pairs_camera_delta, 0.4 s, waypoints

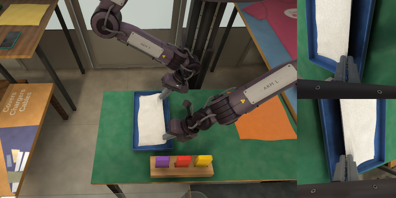R 66 -11 890, -51 60 61, -85 -28 -44, 2. L 73 156 775, -55 45 71, 84 30 46, 2. Base. Camera 1539, 0 -57 -82

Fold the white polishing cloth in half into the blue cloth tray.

R: position x=+0 y=-1 z=+1 rotation rx=+0.3 ry=+0.0 rz=+0.0 grip=+16 | L: position x=+0 y=+2 z=-1 rotation rx=-0.4 ry=-0.1 rz=-0.1 grip=+16 | base forward=+0 left=+0 turn_left=+0.0
